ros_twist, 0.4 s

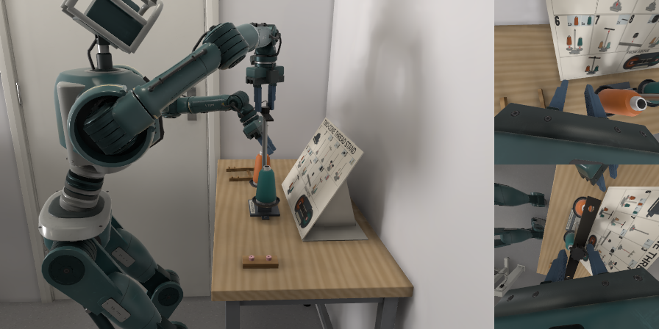R 476 64 343, 1 1 -100, 93 37 1, 38. L 549 223 153, 51 -29 -81, -50 -86 0, 32. Base. Camera 126 -1149 594, 22 92 -33, 97 -23 1

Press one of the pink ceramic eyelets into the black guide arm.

right_twist: {linear: {x: 0.010, y: -0.108, z: 0.043}, angular: {x: -0.07, y: 0.02, z: 0.49}}
right_gripper: {position: 0.038}
left_twist: {linear: {x: 0.000, y: 0.000, z: 0.000}, angular: {x: 0.00, y: 0.00, z: 0.00}}
left_gripper: {position: 0.032}
cmd_vel: {linear: {x: 0.000, y: 0.000}, angular: {z: 0.000}}
